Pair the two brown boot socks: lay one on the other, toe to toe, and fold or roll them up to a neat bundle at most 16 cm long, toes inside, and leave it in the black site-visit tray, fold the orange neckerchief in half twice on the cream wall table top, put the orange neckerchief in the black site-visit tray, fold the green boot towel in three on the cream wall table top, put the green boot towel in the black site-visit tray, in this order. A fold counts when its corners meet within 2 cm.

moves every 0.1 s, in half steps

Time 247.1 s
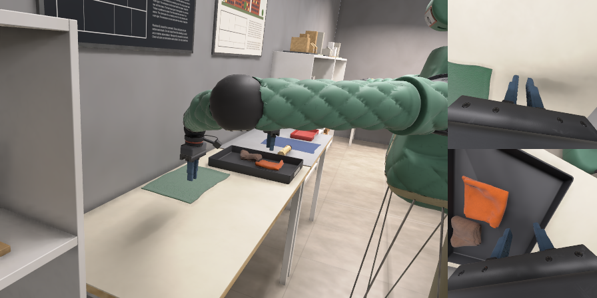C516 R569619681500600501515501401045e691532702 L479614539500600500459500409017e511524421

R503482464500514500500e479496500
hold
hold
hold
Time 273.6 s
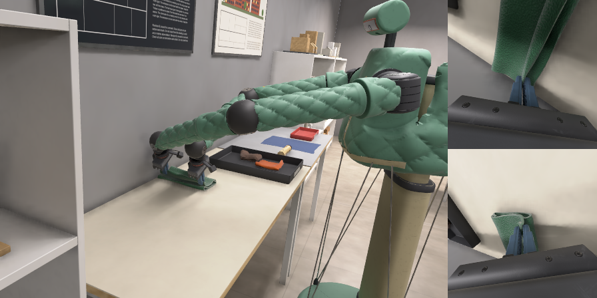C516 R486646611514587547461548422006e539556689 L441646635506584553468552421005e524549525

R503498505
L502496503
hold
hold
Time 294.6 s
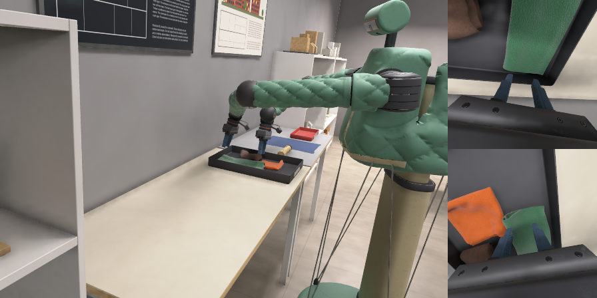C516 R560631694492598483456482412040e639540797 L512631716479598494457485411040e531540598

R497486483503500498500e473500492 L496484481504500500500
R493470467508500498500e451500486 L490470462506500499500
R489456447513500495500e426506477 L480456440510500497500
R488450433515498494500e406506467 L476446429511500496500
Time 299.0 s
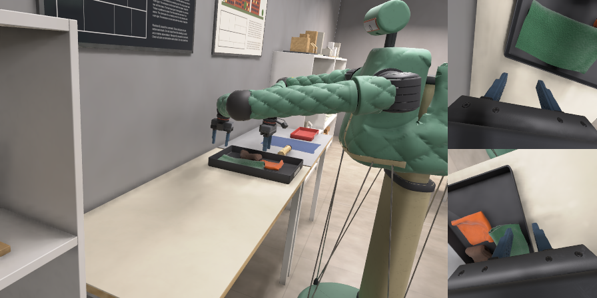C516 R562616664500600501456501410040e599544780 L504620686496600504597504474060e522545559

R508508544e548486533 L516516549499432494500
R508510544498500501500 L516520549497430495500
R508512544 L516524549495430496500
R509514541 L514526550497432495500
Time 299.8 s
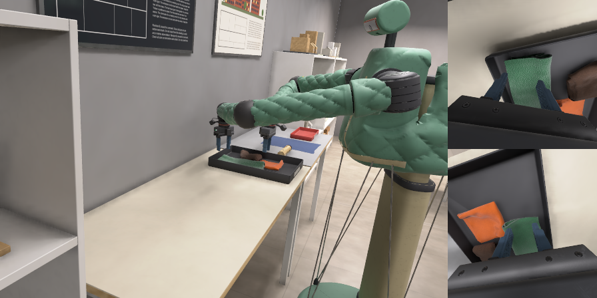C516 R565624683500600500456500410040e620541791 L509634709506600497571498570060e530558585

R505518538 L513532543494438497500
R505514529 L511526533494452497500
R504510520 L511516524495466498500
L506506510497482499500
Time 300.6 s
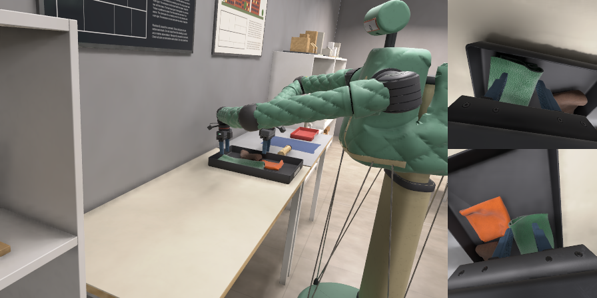C516 R566627690500600500456500410040e628541794 L511640716510599495544500590060e536563596

R499498494 L498496492 B500500498
R495498487500498500500 L492496482500498500500 B500500494
R488496479500494500500e472500491 L486496471500494500500 B500500489
R485496474501494502500 L480496463501494502500 B500500486
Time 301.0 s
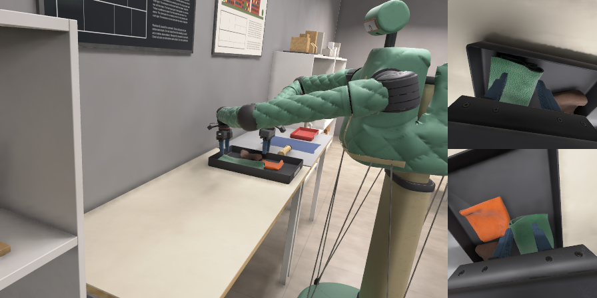C516 R565627689500600500456500410040e628541794 L511640715510599495544500590060e535563596

R481496470501494502500 L476496456501494502500 B500500483
R479498466500492500500 L472496449500492500500 B500500481
R478498464500492500500 L472496449500492500500 B500500480
R480498463500492500500 L470496446500492500500 B500500479
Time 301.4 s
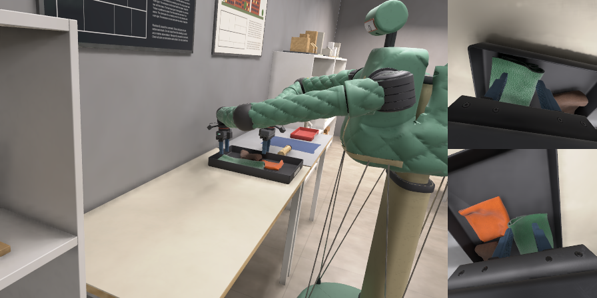C516 R565627689500600500456500410040e629543793 L511640715509599495544500590060e530562594

R478496464500490500500 L473496447500492500500 B500500478
R479496466500492500500 L473496451500492500500 B500500480
R482496469500494500500e462506485 L477496458500492500500 B500500483
R485498474500494500500e468502488 L481496465500494500500 B500500485
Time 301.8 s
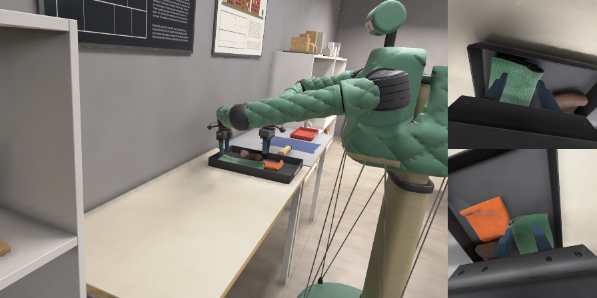C516 R565627689500600500456500410040e631545792 L511639715509599495544500590060e526562594

R489498481e476502490 L486496471500496500500 B500500488
R495498487501498502500 L492496482 B500500493
L497498490500498500500
hold
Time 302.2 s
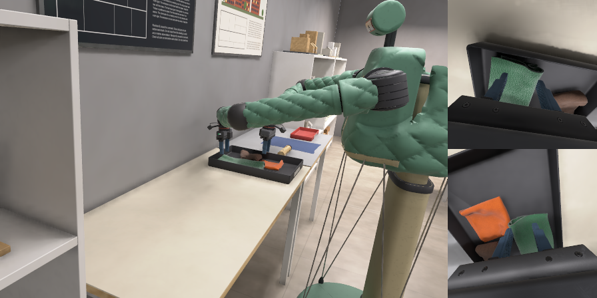C516 R566627689499600500456500410040e632545792 L511640715509599495544500590060e525562594

hold
hold
L512506514492500507495
L524516530486502512500
L529520539483504514500
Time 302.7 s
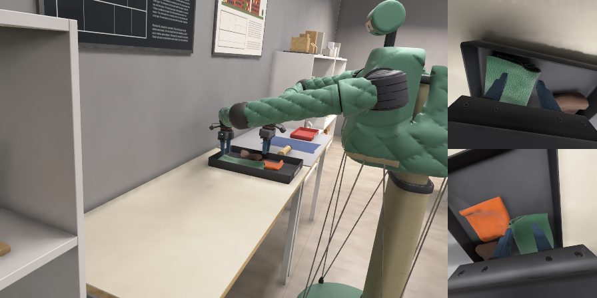C516 R566627689499600500456500410040e632545792 L513642718505599490544506589057e527562600

L523522533484502513495
L515524519490500510500
L508528507497500506495
L503520498
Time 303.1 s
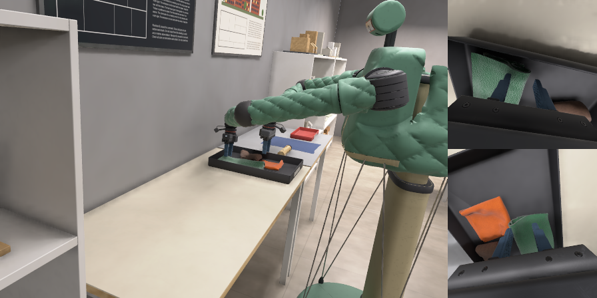C516 R566627689499600500456500410040e632545792 L517648724498598482544517588047e532562610

L501508497500500500497
L502500499
hold
hold
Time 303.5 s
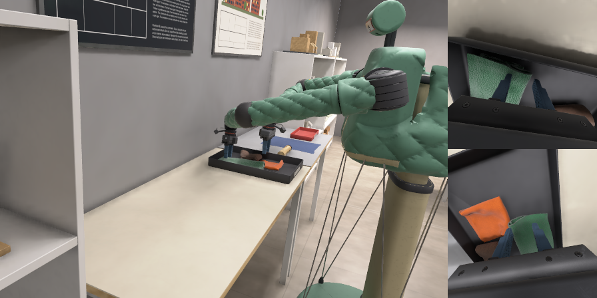C516 R566627689499600500456500410040e632545792 L517649724498598482544517588044e533563611

hold
L499496494500500500495
L500496491
L499496489500500500495
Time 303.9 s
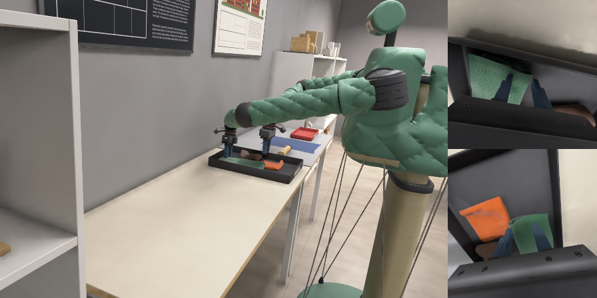C516 R566627689499600500456500410040e632545792 L516649723498598482544517588039e532563611

L500496491
L498496492500500500495
L497496490
L499496489501500502495
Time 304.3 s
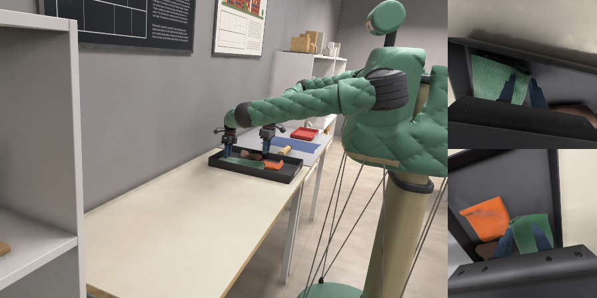C516 R566627689499600500456500410040e632545792 L516649722498598482544517588029e532563609

L499496489
L498494492502500499495
L498494492
L502496495500500500495
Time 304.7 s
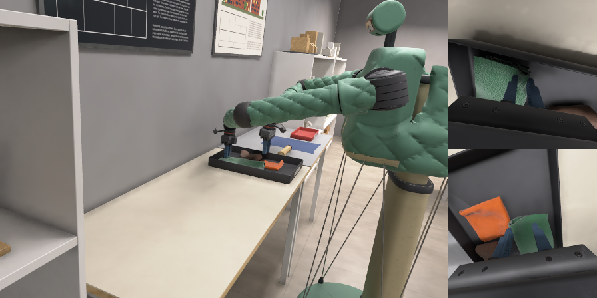C516 R566627689499600500456500410040e632545792 L515649720498598482544517588019e531563607

hold
L503496498500500500495
hold
L501498497500500500497
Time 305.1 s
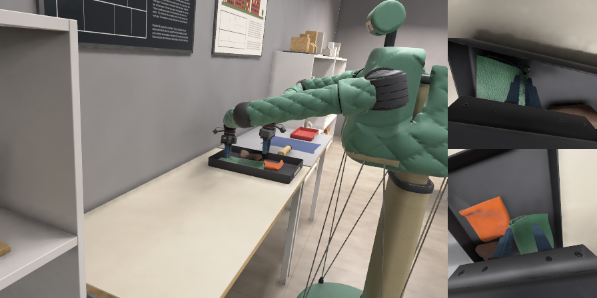C516 R566627689499600500456500410040e632545792 L515649720498598482544517588012e530562607

hold
L501498497500500500497
hold
L502496499
L505490504497500502500
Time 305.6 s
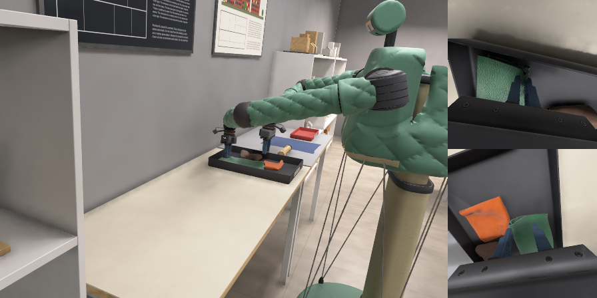C516 R566627689499600500456500410040e632545792 L515648720498598481544518588010e531562608

L510484510491500505500
L514482517490500506497
L512486518490500506500
L513492520490502506500
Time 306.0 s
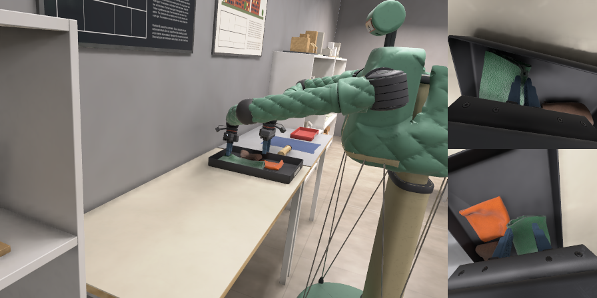C516 R566627690499600500456500410040e632545792 L517646724494596474543526586009e534560615

L513498520489502504500
L515500519489500504500
L513502516491500505500
L508500507
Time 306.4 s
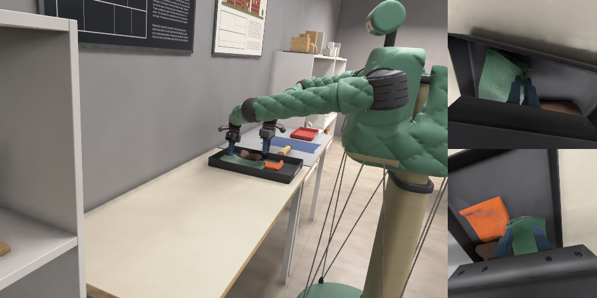C516 R566627689499600500456500410040e632545792 L520647729491594467543533584009e540560624

L503496501498500501500
L501496497
hold
hold
hold
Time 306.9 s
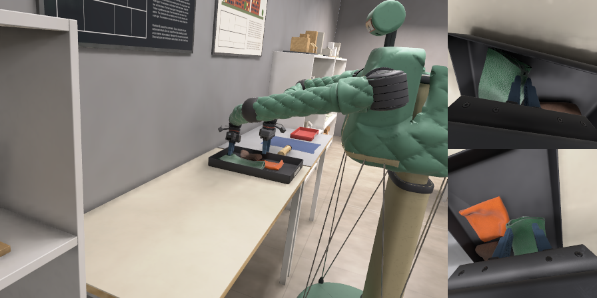C516 R566627689499600500456500410040e632545792 L520647729491594467543534584009e540560625

L503496498
hold
hold
hold
R487514501503500505495
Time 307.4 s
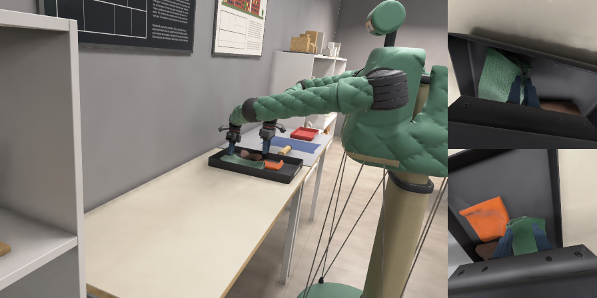C516 R565627689499600501456500410040e632545792 L520647729491594467543534584009e540560625

R475530505504502511500
R469538506505502513500
R469538506505502513495
R469536506507502512500
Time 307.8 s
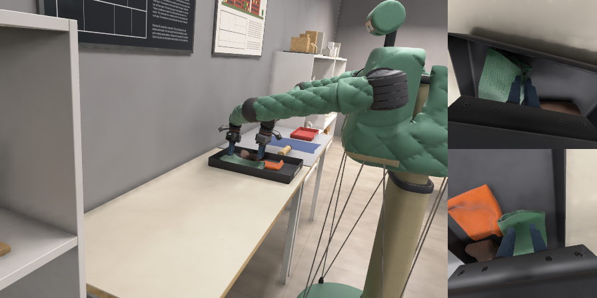C516 R558636691490599504454499411030e630549791 L520647729491594467543534584009e540560625

R471536505505502513495
R472538504504502511500e491518491
R476540506504502511495e491516491
R483538503
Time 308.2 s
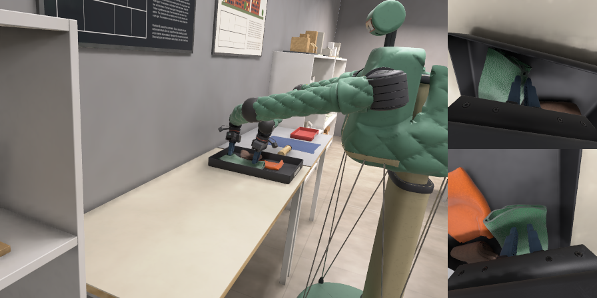C516 R552645693482598508453498412020e628553789 L520647729491594467543533584009e540559625

R493536499502502503495
R499524498
R501512497501500502495
R501504497
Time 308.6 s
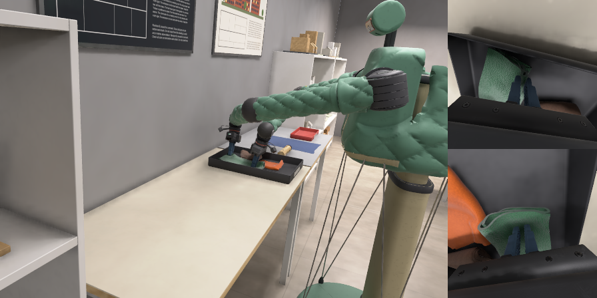C516 R552650693481598509452499412011e627556788 L520647729491594467543534584009e540560625

R501500497500500500497
hold
R501498497500500500497
L503494496501500502500
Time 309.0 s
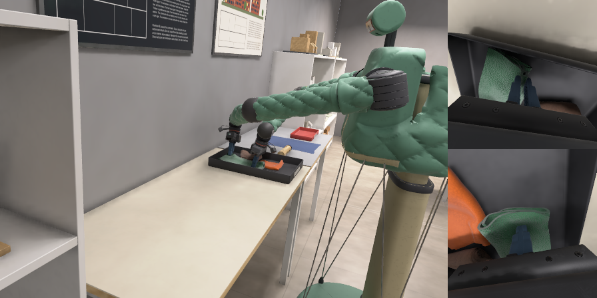C516 R551650693481598509452498412000e627557788 L520647729491594467543533584009e540560625

R501498497500500500506 L500484488503498505500
R503498496 L498474480506494510500
L498468476509494511500
L500468475509494511500
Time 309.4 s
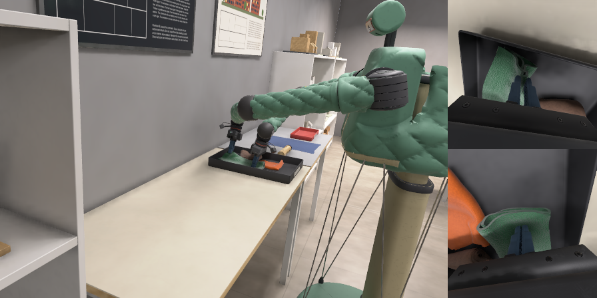C516 R552650693481598508452498412002e627557787 L520642725485595471538532587009e535557619

L497468474510492513500
R503498496 L497468474510492510500
L496470472509492509500
R500500496 L495470471509492509500
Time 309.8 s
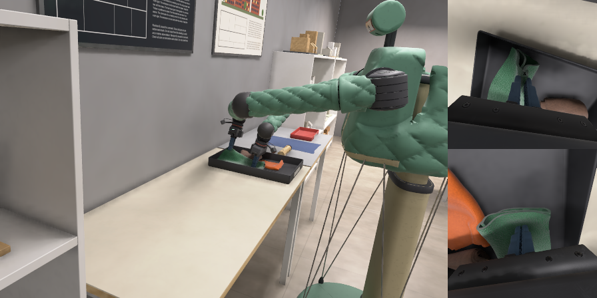C516 R552650693481598508452498412002e627557788 L518636720479595478530528591009e529553610

R500500496 L497474470511494508500
L497474470513494507500
R503498496 L496476468512492505500
R502498495 L496476468509492504500
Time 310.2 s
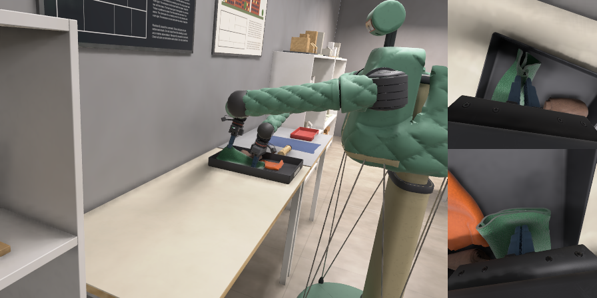C516 R552650692481598508452498412002e627557787 L517631714476596485524521595009e523550599

L496476468511492503500
L496476468511492503500
R503498496 L496478468511494503500
R502498495 L497480474509494504500
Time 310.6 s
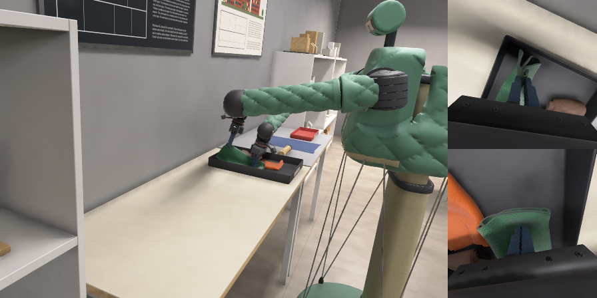C516 R552650692481598508452498412002e627557787 L516627707474596491519514597008e520549589

L497486483505496502500
hold
hold
hold
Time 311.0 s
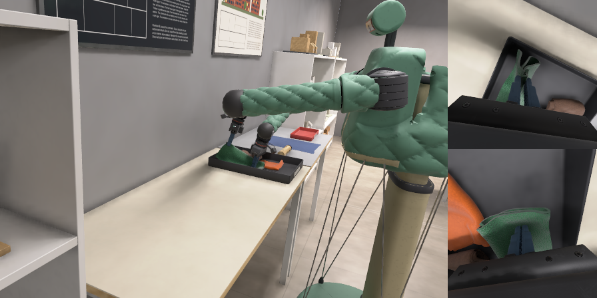C516 R551650692481598508452498412002e627557787 L516626707474596492518513597008e519548587

hold
hold
L500498496
L500498496
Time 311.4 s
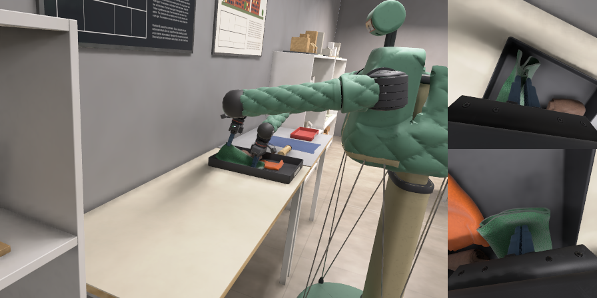C516 R551650692481598508452498412002e627557787 L515626706474596492518513597008e519548586

hold
hold
L500500484503500501500
L500504470504500500500
R501498497 L497510465502500499500
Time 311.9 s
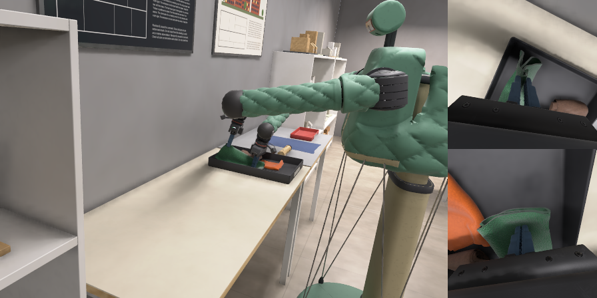C516 R551650692481598508452498412002e626557787 L515627703474596494518511598008e518549583

L498516471496502497500
L499522489490504499500
L498522508484506500500
L501520522479506500500
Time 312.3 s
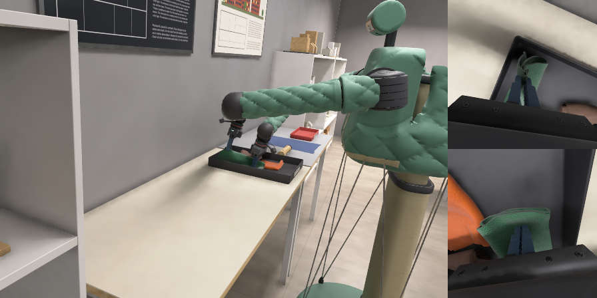C516 R551650692481598508452499412002e627557787 L514632701475596488522518596008e518550585

L502514524479504500500
L503512526479504500500
L502508524481504499500
L506508527481504499500
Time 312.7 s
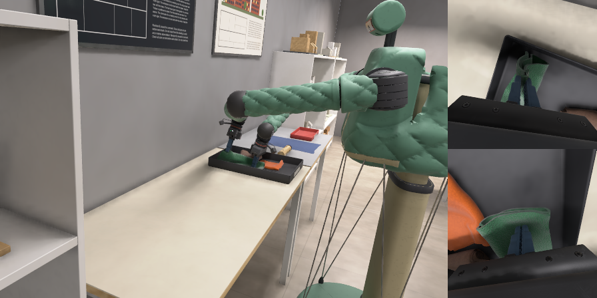C516 R551650692481598508452498412002e627557787 L515635707475593474525532591008e523550599

L505510525481504499500
L506512527482506496500
L504512528482506496500
L506514527482506496500
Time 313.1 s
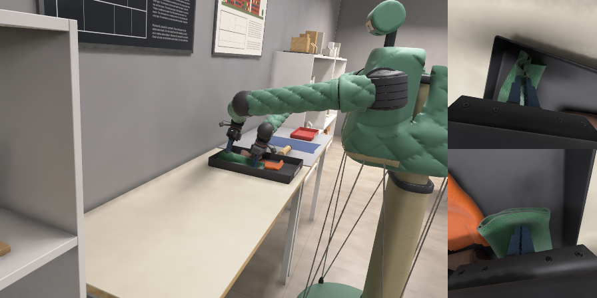C516 R551650692481598508452498412002e626557787 L515639713476589462529544585008e530552612

L509514525484506495500
L505514522485506494500
L504512520485506494500
L504506511
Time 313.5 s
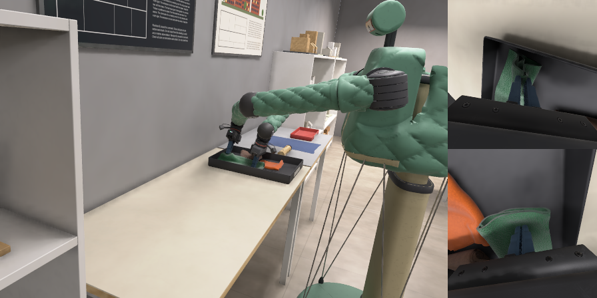C516 R551650692481598508452498412002e626557787 L516642719478585453534552578008e538554624

hold
L502496495500500500500
L503496496
hold
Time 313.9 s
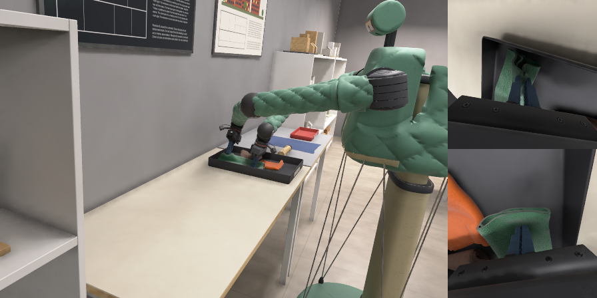C516 R551650692481598508452499412002e626557787 L516643719478585452535553577008e539555626

hold
R502498499501500502540
R501492497503500501540
R500486496504500500540
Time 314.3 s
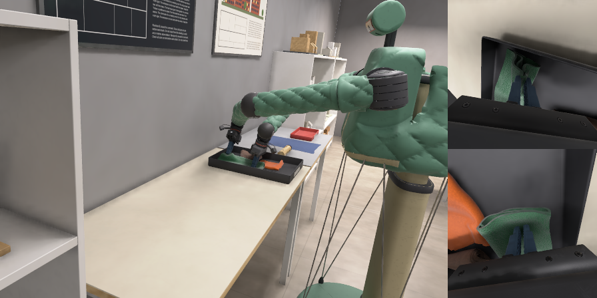C516 R551650692481598509452499412018e626557787 L517643720478585452535553577008e539555626

R498488492502500499527
R499492489
R500498491
R501502493
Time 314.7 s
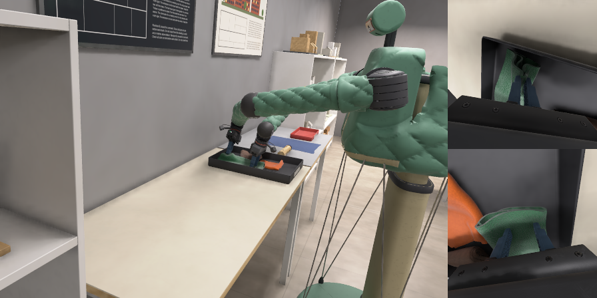C516 R551649690481598510452500412045e625557786 L516643720478585452535553577008e539555626

R500506496
R500506496
R501504497
hold
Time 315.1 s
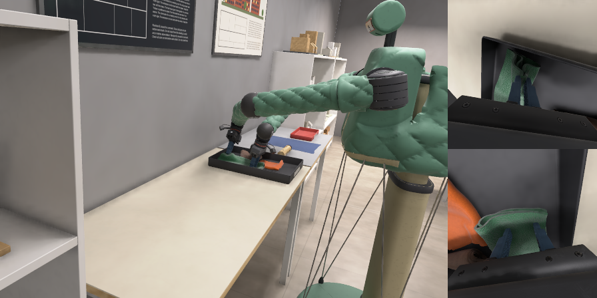C516 R551650690481598510452500412045e624558786 L516643720478585452535553577008e539555626

hold
R501500497
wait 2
R503498498 L501488490507498501500
L502476483515496503500
